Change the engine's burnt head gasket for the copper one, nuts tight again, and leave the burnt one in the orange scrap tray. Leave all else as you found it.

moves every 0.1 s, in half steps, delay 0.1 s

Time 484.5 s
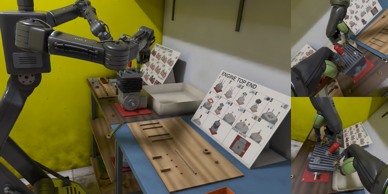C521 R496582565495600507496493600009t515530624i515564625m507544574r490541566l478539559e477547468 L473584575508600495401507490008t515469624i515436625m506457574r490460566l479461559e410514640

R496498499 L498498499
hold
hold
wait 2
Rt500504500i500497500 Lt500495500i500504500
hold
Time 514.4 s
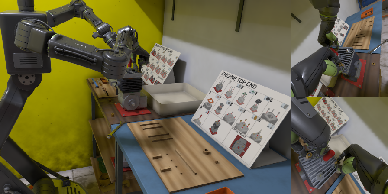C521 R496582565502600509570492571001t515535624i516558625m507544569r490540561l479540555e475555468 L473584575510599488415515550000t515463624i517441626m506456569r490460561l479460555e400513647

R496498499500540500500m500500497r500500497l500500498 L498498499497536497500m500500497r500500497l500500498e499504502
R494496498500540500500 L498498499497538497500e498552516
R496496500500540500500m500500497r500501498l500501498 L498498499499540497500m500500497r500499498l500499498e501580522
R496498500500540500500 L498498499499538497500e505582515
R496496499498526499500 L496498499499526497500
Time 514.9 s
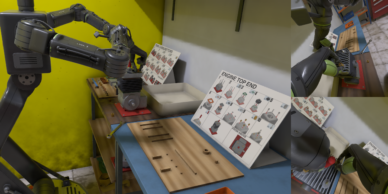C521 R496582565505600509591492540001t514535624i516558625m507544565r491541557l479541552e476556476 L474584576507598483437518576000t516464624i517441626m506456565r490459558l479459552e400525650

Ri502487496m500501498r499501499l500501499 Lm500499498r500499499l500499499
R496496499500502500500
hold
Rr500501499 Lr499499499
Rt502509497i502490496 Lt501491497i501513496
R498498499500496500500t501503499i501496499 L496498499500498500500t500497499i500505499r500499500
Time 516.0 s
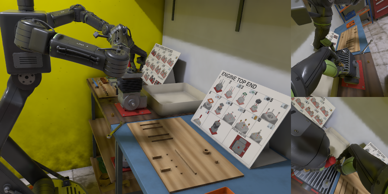C521 R496582565504600508583492555007t515531624i515562626m507545563r490541556l478542551e476555472 L473584576510598485426517564006t515467624i516436626m507455563r491459557l478458551e399519650

R501498496502456501500m500500504r500499504l500499503 L496500494502456505500t501503500e508506496
R501498498502456501500i500501500m499499508r500501505l500499503 L499500497502454505500e511528500
R500498500500454500500r500499505l501498505e500482477 L501498498502452505500t501502501e515540499
R498500499497440501500m499501504r500499504l501499504e506456479 L499498497502440507500t501502501
R501498498500426500500m500500502r500499503l501499504e506450483 L501498498501426509500e550518469
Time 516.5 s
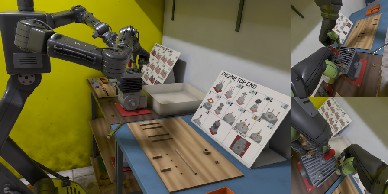C521 R496582565499600508548493587008t515531624i515564626m506544571r490540563l479539557e476550465 L473584575509599491404511524009t516469624i516435626m507455563r491459557l478458551e403524648

R501496496502422501500m500500502r500500502l500500502 L500498496502420507500t500501500
R501496498502420501500m500499503r500500502 L500498496500418504500t500499500m500500502r500500501l500501501
R498498499500418500500m500500502l500500501 L499498497501418503500m500501504r500501502l500502502e567492439
R497498501500412500500m500500502 L496500499501414503500t499499500i499501500m500500504r500502503l501502503e571484424
R497498503500404500500 L496498499501404503500t499500500m500501506r499500505l501501505e570482413
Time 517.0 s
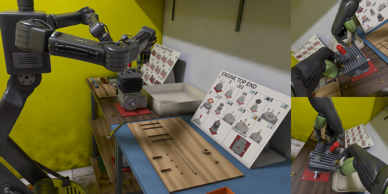C521 R496582565494600506474493596008t515531624i515564626m506543574r490540566l479539560e477549473 L474584575509600498414507449008t516469624i516435626m507456566r491460559l478460553e420524634

R497498503500406500500 L496498499501404503500t499501500m500500504r499500504e561472409
R497498501500418500500 L496498499502418501500m500499504l500500503e544460416
R496496500500442500500 L496498499502444501500m500500502r500500502l500500502
R496496500501474498500 L496498499500474500500m500500502r500500502l500500502e512492474
Lm500500502r500500502
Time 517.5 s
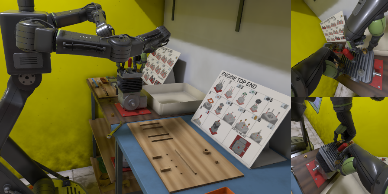C521 R496582566491600502422492563008t515531624i515564626m506543574r490540566l479539560e476545494 L473585575508600503460506409009t515469624i515436626m507456572r490460564l479461558e430518617

Lr500500502
L498498499m499500502
hold
R498500499 Lm500501501
R498500499498500499500 L500498500
hold
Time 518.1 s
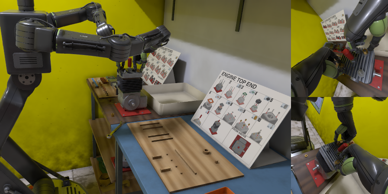C521 R497582565492600501423493563008t515531624i515564626m506543574r490540566l479539560e476545494 L474584575508600503460506409008t515470624i515436626m506456574r490460566l479460559e430517617

hold
hold
hold
R496498499500504500500 L497498501500504500500
R496498499500514500500e504500484 L497498501500516500500
R498498499500526500500 L497496501500532500500
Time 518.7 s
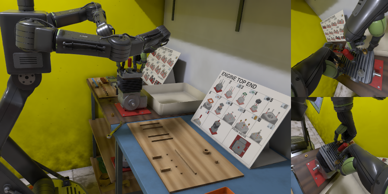C521 R497582565492600501426493567008t515531624i515564626m506543574r490540566l479539560e477545492 L474585575508600503455506411008t515470624i515436626m507457574r490460566l479460559e429517618

R499498497500548500500 L497498501500554500500
R497498497501566498500 L497498501500576500500e458490561
R494498498503572499500 L496498500500586500500
R494496498502572501500e497500427 L496498500501584498500
R496498499502562501500 L497498501499572497500
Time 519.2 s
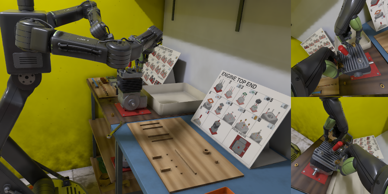C521 R496582565494600506474493596008t515531624i515564626m506543574r490540566l479539560e477547472 L474584575508600498409507459008t515470624i515436626m507457574r490460566l479460559e418516634

R497498501502548501500 L499498502498556499500e456504545
R497498501500528500500 L499498502500532500500
hold
R499498497 L498498499500502500500
hold
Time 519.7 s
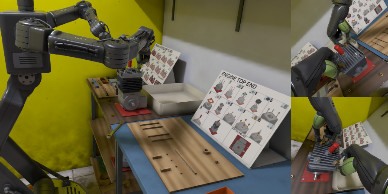C521 R496582565496600507497493600008t515531624i515564626m506543574r490540566l479539560e477546467 L474584575508600495401507486008t515470624i515436626m507457574r490460566l479460559e412516640

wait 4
R496498499
hold
hold
hold
Rt501503501i501493500 Lt500496500i501505500
hold
R498496499500502500500t500504500i500493499 Li501506500
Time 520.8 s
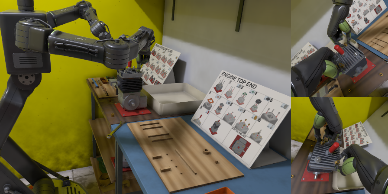C521 R496582565495600507497493600005t515532624i516561626m506543574r490540566l479539560e477546467 L474584575508600495401507485005t515468624i516439626m507457574r490460566l479460559e411516640

R498498499500504500500t500505500i500498499 L498498499500504500500t500496500i500504500
R496498499500518500500t500502500i500496499 L496498499499516497500t500501500i500502499
R496498499500538500500t500505498i501492498m500500499r500500499l500500499 L496498499500532496500t500496499i500506498m500500499r500500499
R496498499500558500500t501510496i502487496m500500497r500500497l500500497 L496500500500550496500t501491497i502511496m500500497r500500497l500500498
R496498499500570500500t502513495i503484494l501500497e497508490 L497500501498564493500t501488496i502514495e456504533
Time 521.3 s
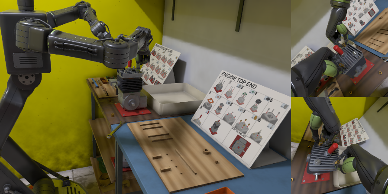C521 R496582565496600508518493598002t514534624i516558626m506544574r490540565l479539559e477544464 L474584575509599494400509503002t515466624i516441626m507457574r490460566l479460559e406518645

R496498499500570500500m500500497r500500497e497538509 L496498500498564493500m500500497r500500497l501500497
R496496499503560499500m500500497r500500497l501501497e498542518 L496498500498552493500i502514495m500500497r500500497e477484511
R496496499501550498500i502486495m500500497 L498498499498540495500m500500497r500500497l501499498
R496496499500544500500t503513496m500500497r500500497 L496498499498536495500t500490497m500500497r500500497l500500498e492476497
R496496499500542500500m500500497r500500497l500500498 L497498501498538495500m500500497r500500497l500500498
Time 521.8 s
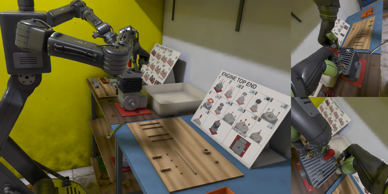C521 R496582565502600509568492573001t514535624i516557626m506544569r490540561l479540555e476551467 L474584575510599488415515550001t516464624i516441626m507456569r490460561l479460555e400513647

R496496499500542500500 L498498499497538497500e499524508
R496498500500546500500m500500497r500501498l500500498 L500498500499540497500m500500497r500499498l500499498e498572523
R496498500500548500500 L499498502499544497500
R496496500500536500500m500500497r499501499l500501499 L498498499499534497500m500500497r500499498l500499498
hold
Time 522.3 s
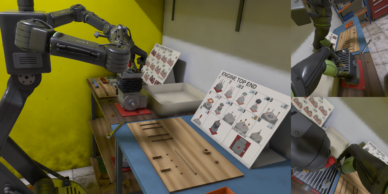C521 R496582565505600508592492539001t514535624i516558626m506544565r491541558l479540552e477551476 L474585576507598483438518577001t516464624i516441626m507456565r490460558l479459552e400526650

Rt504513496m500501498r500501499l500501499
R496496499500500500500 Lm500499499r499498499l500499499
hold
Rr499501499l500501499
hold
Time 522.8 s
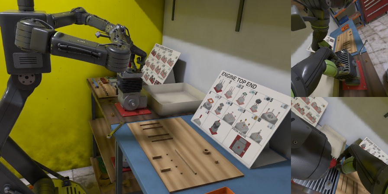C521 R496582565505600508593492536002t515535624i516558626m506545563r490542556l478542551e477551476 L474585575507598483441518579001t516464624i516441626m507455563r490458556l478458551e400526650

L496498499
L494498498
hold
hold
R498496499500498500500t502509498i501490497r500501500 L496498499500498500500t500493498i502510497
R498496499500494500500t500503499i500497499r500501500 L496498499500494500500t500498499i501503499
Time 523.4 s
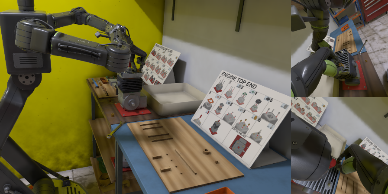C521 R496582565505600508593492536002t515535624i516558626m506545563r490542556l478542550e477551476 L474585575507598483441518578001t515464624i516441626m507455563r490458556l478458551e400526650

R498496499500480500500t500499500i500501500r500499500 L496498499500480500500t500501500i500499500
R498498499500466500500t500497500i500503500r500499500 L496498499500466500500t500504500i499497500
R499498497500462500500t501496500i500504500 L495498496501462503500
R500498496500462500500 L495500496503462503500
R501498496500460500500t500499500i499503500m500500501l500500501 L497500497502460505500i500499499
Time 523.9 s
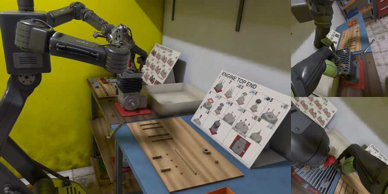C521 R496582565503600509581492559007t515531624i516561626m506545563r490542556l478542550e476551470 L473584575509599486423516562006t515467623i515437626m507455563r490458556l478458551e400514648

R501498498500460500500m500501504r500499504l500500503 L497498497500460504500t501502500
R498500499500462500500m500500505l500499503e498496482 L499498497501460503500t501502501
R498500499500452500500m500499507r500499507l501498504e499488480 L499498497502450505500t501502501
R498498499500432500500m500499504 L499498497501432509500
R503496499500420500500r500500504l501498505 L500498496501420509500i500501500
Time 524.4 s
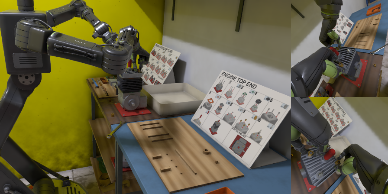C521 R495582565499600508548493587009t515530624i515564626m507544569r490540562l478540555e476549464 L473584575509599491404511524008t515469624i515436625m507455563r490458556l478458551e405515645

R503498499502418501500m500500502r500500502 L500498496502416507500t500499500
R500498500502416501500r500500502 L499498497501416503500i500500501m500500501e567492435
R498498499500412500500m500500502l500500502 L499500497499412502500t500499500m500500502r500502503l500501501
R496496500500404500500m500500502r500500501 L497498497499404502500t499500500m500501507r500502506l501502505e569496417
R497496503500402500500 L496498499502402501500t499501500i500501499m500501505r500501505l500502504
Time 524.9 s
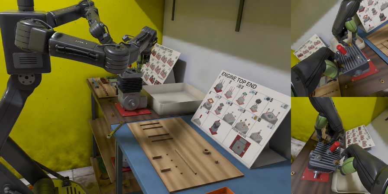C521 R497582565493600505471493595009t515530624i515564626m507544572r490540566l479539559e477550477 L474584574509600498416506446008t516468624i515436626m507455564r490459557l478459551e422514628

R497498503501412498500 L496498499502414501500m500503505r500500503l501502506
R495498502500434500500m499500501e493472589 L496500499499434502500t500501500m499502504r500500502
R496496500500466500500 L496498499499464502500r500500502l501501504
Lr500500502
Lm500499502r500500502l500500501
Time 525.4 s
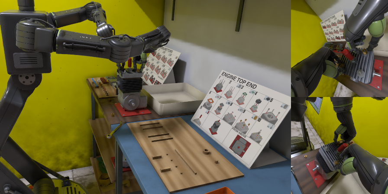C521 R496582566491600502423492563009t515530624i515564626m506544574r490540566l478539560e476546494 L474584575508600503460506408007t515470624i515437625m506458572r490459563l479461559e430517616

Lr500500502
Lr500500502
Lm500499501
R498500499 L499500502m500499501
R498500499 L499500502
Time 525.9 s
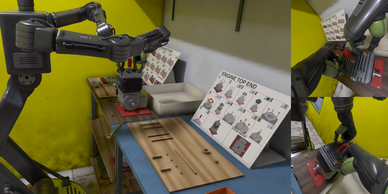C521 R497582565492600501423493563009t515530624i515564626m506544574r490540566l478539560e476546494 L474585574508600503460506409008t515470624i515437625m506457574r490460566l478461559e430517616

hold
hold
R497498501500486500500t500505500i501493500 L498498499500490500500t500495500i500504500
R497498501500476500500 L498498499500480500500e508500484
R497498501498484499500t500505500i501492499 Li500504500
R497498497499498497500t500505500i500498499 L497498501501500498500i500504500
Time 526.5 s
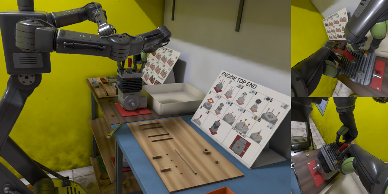C521 R497582566491600500416493554003t515534624i516560627m506544574r490540566l478539560e475544500 L474585574507600504468506405003t515466624i516440625m506457574r490460566l478461559e431517615

R497498497501516498500t501501500i501494499 L497498501501516498500t500501500i500504500
R499498497500536500500t501506498i502490497m500500499r500500499l501500499 L497498501500534500500t500496499i500502499
R499498497500562500500t502510496i503484495m501500497r500500497l501500497e511518419 L497500501500560500500t501490497i501506497m500500498r500500498l500499499
R498500495500584500500t502513496i503483494 L497500501500584500500t501485496i502510496m500500497r500500497l501500497
R498498495500594500500t501512496i502484494m500500497r500500497l501500497 L497498501500594500500i502511496m500500497l501499497e445492575
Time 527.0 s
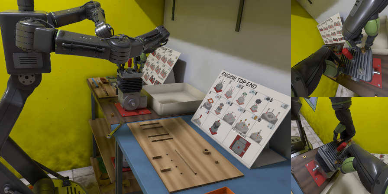C521 R497582566493600502440494580001t515536624i517559626m506544572r490540564l479539558e477548482 L474585575509600501438506422002t516466624i516442625m506456573r490460565l478461559e425515624

R498498495502596501500t502512496m500500497r500500497l501500497 L497498501501594498500m500500497r500500497
R497498497503592499500m500500497 L497498501501588498500m500500497r500500497l501499498e434502574
R497498497501584498500t503512496m500500497r500500497l500500498 L497498501501584498500t499488496m500500497l500500498
R495498496500582500500m500500497r500501497l500500498e495502473 L497498501500582496500t499489496i502512496m500500497r500500497l500500498
R494500498502582501500e493534495 L497498501499582491500e442506549
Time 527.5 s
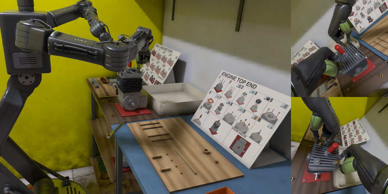C521 R496582565497600507520493598001t514536624i516558626m506544568r490540560l479539554e476548464 L474584575508600495400507495000t516464624i516441625m506456569r490460561l479460555e408516643

R494498498503576499500m500500497r500501498l500501498e494540515 L497498501497576490500m500500497r500499497l500499498
R496498499501558498500 L497500501496558492500e471488515
R496498499500544500500 L496500500496542494500i502514495m500500497r500499498l500499498e487480500
R496498499500538500500m500501498r500501499l500501499 L496500499497536497500t499491497i502513496r500499498l500499498
R496498500498534499500 L496500499497534497500
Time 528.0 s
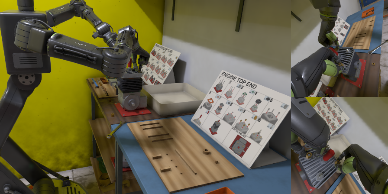C521 R496582565501600510570492571001t514535624i516558626m506544564r490541557l479540552e476553468 L473585575509599488414514549000t516463624i516440626m507456565r490459557l478459552e401511646

R496498500498534499500 L497500501498534495500i502514495m500499498r500499499
R496498500500538500500t504513496i502486495r499501499l500501499 L498500499499538497500e499560521
R496498500500542500500 L498500499501542498500
R496498500500538500500 L496500500498540499500
R496498499500522500500 L496500499498526499500
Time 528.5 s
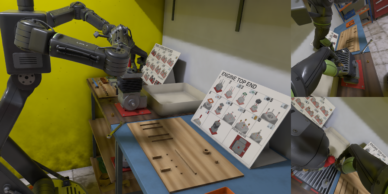C521 R496582565504600508591493542002t514535624i516558626m506545563r490543556l478542551e476554476 L473585575506598484436517575000t515463624i516440626m507455562r490458556l478458551e400523650

hold
hold
Lt499492497i502513495r499499500
R497498501500498500500t502506498i501493498 L498498499501496498500t500496499i501506498
R499496502501494498500t500499500i500501500 L500498500499490497500t500501500i500499500r500501500
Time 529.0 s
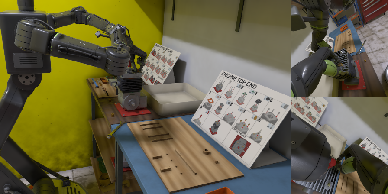C521 R496582565505600508593493536002t515535624i516558626m506545563r490543556l478542551e476554477 L474585575505598483441517579001t515463623i516440625m507455562r490457556l478458551e400525650

R500496500501480498500t500498500i500502500 L500498500501478498500t500502500i500498500r501501500
R498498499500466500500t500496500i499504500 L499498497501466498500t500503500i500497500
R501498498500462500500t500496500i499506500m500499503r500499502l500499502 L497500497502464501500
R501498496500462500500t501497500i500504500r500499504l500499503 L497500497501464503500t500502500
R501498496500464500500t501500500m500499507r501497505l501498506e499492474 L498500495502464505500e511470483
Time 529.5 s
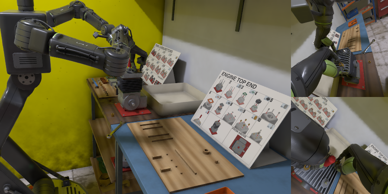C521 R496582565503600509581492558009t514530624i515563626m507545565r490542557l478541552e476554470 L474585576510598485424517562004t515465623i516437626m507455562r491458556l478458551e400511647

R499498497500464500500m500500505r500499506l501499504 L496500494502464505500t500503501
R498498499500464500500i499500499m500501504 L497498497501462503500
R498498499502462501500m500500502r500501503l500500502e500486483 L498498499501460503500t501503501
R499498497500444500500m500500502r500500502 L499500497502444507500
R501496498500426500500m500500502r500500502l500500502 L500500496501426509500e545502470
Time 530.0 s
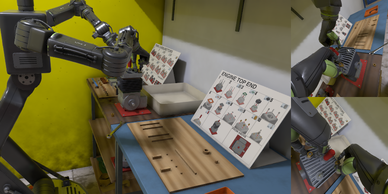C521 R496582565500600509554493584009t515530624i515564625m507544571r490541564l478540557e476551465 L473584575510599490406512530006t515467624i516436626m507455562r491458556l478458551e404514645

R501498498500418500500m500500502 L500498496501416509500t501502500
R501498498500414500500i500499500r500500501 L500498496500412506500t502501500
R500498500500412500500l501500501 L500498496501412503500m500500501e569492429
R497498503500406500500m499499501 L497500497502406501500m500500502r500502503l500501501
R497498503500400500500l501499501 L496498499500400500500t500501501m500501507r499501506l501502505e568502412
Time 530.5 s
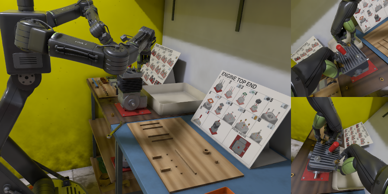C521 R497582565494600506478493597008t515530624i515563625m507544573r490540566l479540559e477551475 L474584575509600497412507453008t516468624i515436626m507455563r491458556l478458551e421512629

R497496503502408501500 L496498499500408500500m500500505
R497496501502424501500 L496498499501422503500m500500504
R496498499500452500500 L496498499501452503500m500500502r500500502l500500503
Lm500500502r500500502l500500502
R496498499 L496500499500498500500t500500499m500500502
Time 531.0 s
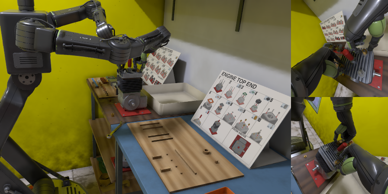C521 R497582565491600502423492563008t515530624i515563625m506543574r490540566l479539560e476547495 L474584575508600503460506409009t515469625i516436626m507456569r490459563l479460557e430515616

Lm499500502l500500501
R498498499499500497500t500504500i500498500 L498498499500500500500t499496500i500504500m499501504r500501502l500501502
R498498499499488497500t500505500i500496500 L498498499500490500500t499497501i500506500
R497498501500474500500t500505500 L498498499500480500500i500506500e508502484
R497498501500480500500t500505500i500501500 L498498499500484500500t500501500i501506500r500500501
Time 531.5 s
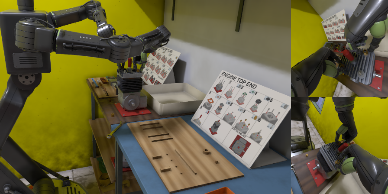C521 R497582565492600501419493558004t515534624i515562626m506543574r490540566l479539560e475545499 L474585574508600504465506407003t515466625i516440626m506457574r490460565l478461559e431515614

R496500499500496500500t500505500 L497500501500496500500t501497499i501504499
R497500497500514500500t500503499i501496499e506502483 L498500499500512500500t501491497i501507497m500500499r500499499l501499499
R496498499500530500500t500507497i501490498m500500498r500500498l500501498 L498500499500528500500t502485495i502511495m500500497r500500497l501499497
R496498499500556500500t501511495i502486496m501500497r500500497l500500497 L497498501500554500500i502512495
R497500497500582500500t502512496m501500497 L497498501500578500500m500500497r500500497l501500497e462484558
